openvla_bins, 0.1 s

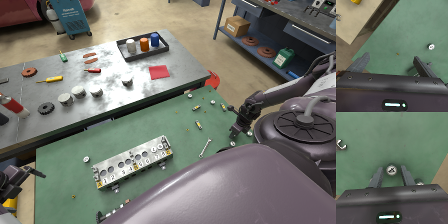R 366 121 854, 0 59 81, 76 -52 39, 43. L -499 283 545, 0 59 81, 41 -74 53, 110. Base. Head -36 54. Camera 790, 0 -59 -81

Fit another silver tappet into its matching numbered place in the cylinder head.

128 128 128 130 128 128 7 128 128 128 128 128 128 255 128 128 128 128 128
